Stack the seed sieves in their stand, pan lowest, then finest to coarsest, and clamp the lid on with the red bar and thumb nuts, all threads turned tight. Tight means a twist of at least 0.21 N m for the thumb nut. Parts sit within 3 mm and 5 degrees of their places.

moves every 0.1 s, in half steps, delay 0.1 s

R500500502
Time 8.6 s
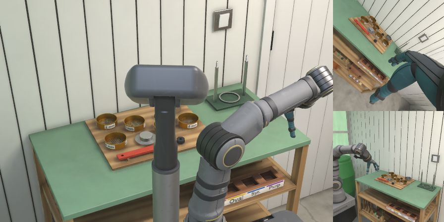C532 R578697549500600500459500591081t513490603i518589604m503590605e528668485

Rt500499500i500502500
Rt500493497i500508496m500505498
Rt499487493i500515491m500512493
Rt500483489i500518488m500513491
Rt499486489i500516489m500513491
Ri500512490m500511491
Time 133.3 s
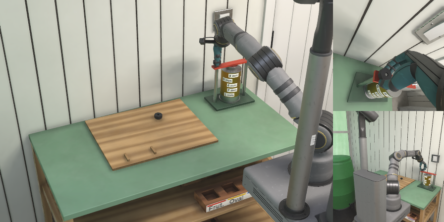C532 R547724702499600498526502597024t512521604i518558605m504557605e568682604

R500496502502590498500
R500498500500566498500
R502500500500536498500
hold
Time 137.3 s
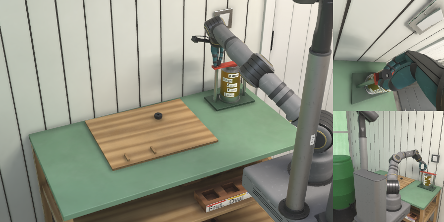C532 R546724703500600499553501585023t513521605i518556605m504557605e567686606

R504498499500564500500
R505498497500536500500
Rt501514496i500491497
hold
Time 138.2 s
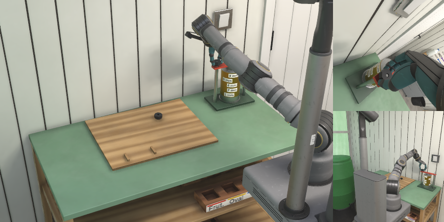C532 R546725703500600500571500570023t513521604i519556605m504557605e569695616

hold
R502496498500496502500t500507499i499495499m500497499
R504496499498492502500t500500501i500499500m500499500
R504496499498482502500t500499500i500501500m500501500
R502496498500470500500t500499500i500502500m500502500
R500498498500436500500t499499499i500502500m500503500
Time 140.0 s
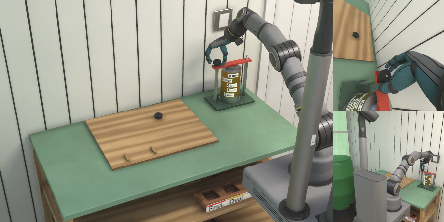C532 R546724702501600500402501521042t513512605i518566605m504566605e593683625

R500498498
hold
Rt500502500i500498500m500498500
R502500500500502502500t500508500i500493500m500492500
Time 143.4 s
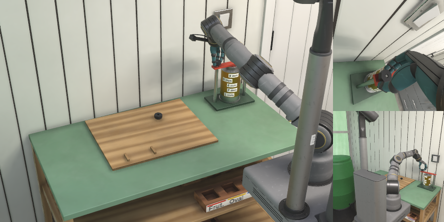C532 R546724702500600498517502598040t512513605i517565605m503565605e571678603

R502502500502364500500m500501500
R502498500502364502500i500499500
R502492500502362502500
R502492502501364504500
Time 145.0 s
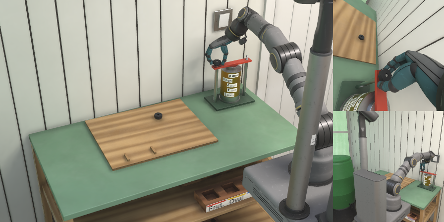C532 R547724702500600500403500522026t512519605i517558606m503557605e594680624

R500500500498600500500t502505498i500497498m500502499
R502500500498626500500t502512497i500495497m500501498
R502500500500636500500t503514497i500493498m500498499
R503498503502638498500m500497499
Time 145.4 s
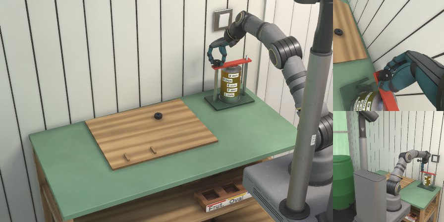C532 R546725702500600498431501573025t512520604i518557605m503558605e587671609

R503498503502636498500t502512497i499491498m500495499
R501496504502638498500m500494499
R502496502503636497500
R502496502503620497500
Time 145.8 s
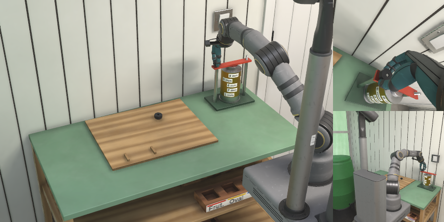C532 R546725702499600498507502600024t513521604i518557605m503557605e572678603

R502496500503600497500
R502496500502586498500
R504498501500564498500
R504498499500538500500
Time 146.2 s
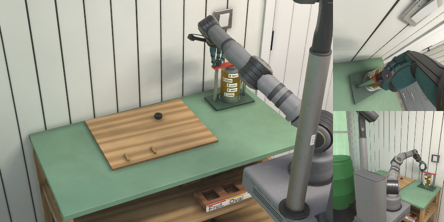C532 R546725703500600500566500575024t512520604i518556605m503557605e569692614

hold
hold
Rt501508499i499495499m501497499
Rt500509498i499494498
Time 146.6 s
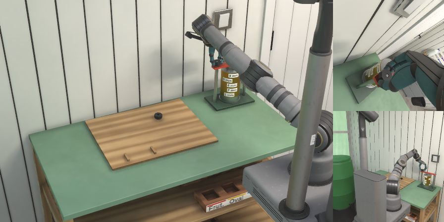C532 R546725703500600500571500570024t513520604i518556605m503557605e570695617

R502498498500498500500t500505499i500497499m500498499
R502498498500494500500t500500499i500499500m499500500
R502498498500488500500t500499500i500501500m499501500
R502496500500478500500t500499500i500501500m500502500
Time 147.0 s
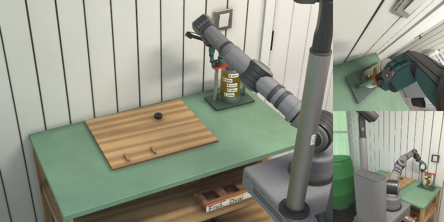C532 R546725703500600500569500572027t513519604i518558605m503558606e569694615

R502496500500450502500t500498500i500502500m500502500e482452441
R502498500500416502500t500497500i500503500m500504500
R502498498500386502500t499493500i500507500m500507500
R503502497500370500500
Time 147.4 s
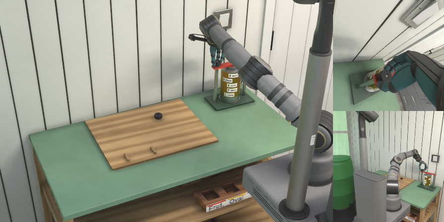C532 R547724703499600498523502597037t513514604i518563605m503564606e569683604

R502502498502364500500t500498500
R500502498502364500500
R500496500503364503500t500501500
R500494500503362505500
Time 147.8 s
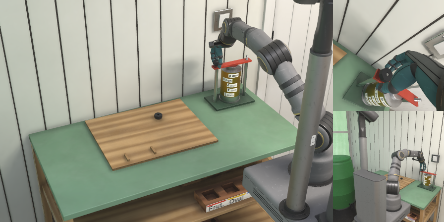C532 R547725702501600499445502584041t513513604i518566605m503566606e584671607

R500492502501364504500
R500494502501366504500
R502494502501386504500
R504496501499428504500
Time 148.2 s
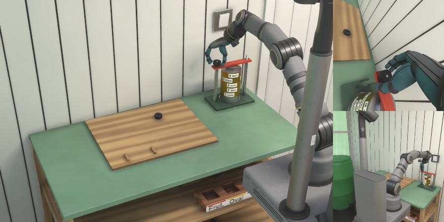C532 R546725702501600500403501524041t513513604i518566605m503566606e593679622

R506498501499466504500
hold
hold
hold
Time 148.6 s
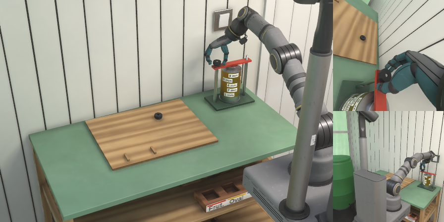C532 R547724702500600500401500516041t513513604i518566605m503566606e595684626

R500498500500504500500t500505500i500495500m500495500
R502498500500508500500t500510500i500490500m500489500
R502498500500516500500t500512500i500488500m500487500
R502500500500530500500t500511500i500488500m500488500e489464469
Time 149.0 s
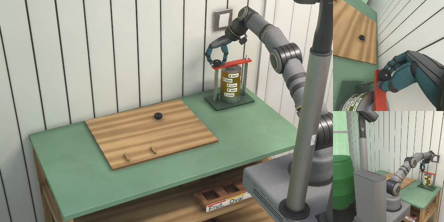C532 R547724702500600500402500522025t513520605i518558606m503557606e595683625

R500500500500564500500t500501500i499497499m501499499
R500500500498600500500t501506498i499495498m501499498
R502500498498626500500t503513496i499493497m501498497
R502500498500636498500t503515496i499492497m500496498
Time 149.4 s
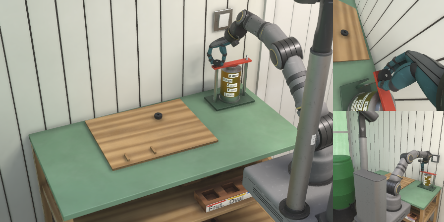C532 R547725702500600498424501565024t511520604i518557605m504556605e590672613

R502500500502638498500t503513497
R500498500502638498500e400528441
R500496502502638498500t503511497i500490498
R500494502502634498500
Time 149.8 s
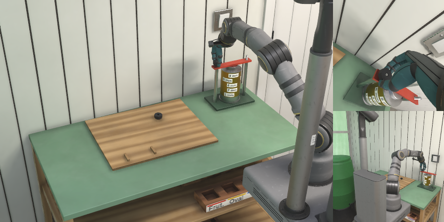C532 R547725702499600498497502600024t512521604i518558605m503556605e575674603

R500494502503618497500
R500496502503600497500
R498496502503588497500
R500496500502566498500t504514497i499493498m500498500
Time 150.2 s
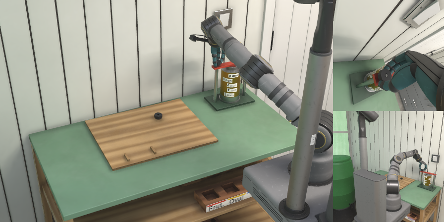C532 R547725703499600499558501582024t511519604i518556605m503555605e568689610

R500498500500538498500
R500498498500516500500
Rt506513497m500497499
hold
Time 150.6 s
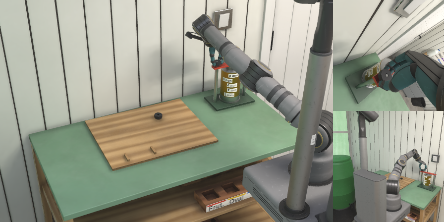C532 R547725702500600500571500570024t511520604i518557605m503556605e570695616

hold
R500498500500498500500t502506499i500496499m500499499
R500498500500494500500t499500500i501500500m500501500
R500496502500488500500t499499500i500501500
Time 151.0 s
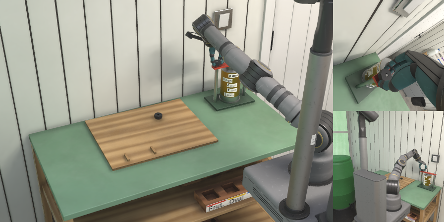C532 R547725702500600500570500571025t511519604i518558606m503557605e569694616

R500496502500478500500t500498500i500501500m500502500
R500496502500450500500t500498500i499502500m500503500
R502498500500416500500t500497500i500503500m500504500
R503500497500386500500t501493500i500507500m501508500
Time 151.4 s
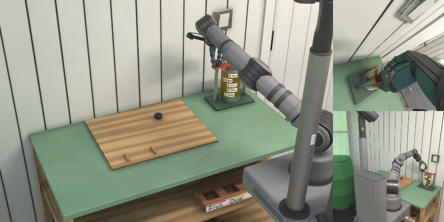C532 R546724703500600499549501587031t511517604i518560606m502560605e568686608

R503504497500372502500t501495500e559404458
R503504497500366502500t501497500
R502502500502364500500t501500500m500501500
R500496500502362502500
